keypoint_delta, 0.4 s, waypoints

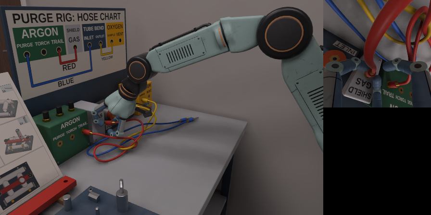R -171 361 740, -49 84 22, -40 0 -92, 28, tips 0 -24 133, 19 10 133, -18 10 133. Base. Camera 419, 1 36 93, 100 -2 0

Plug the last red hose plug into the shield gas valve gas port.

R503493502497504485508503505t500500500i492496500m508495500 B500500500
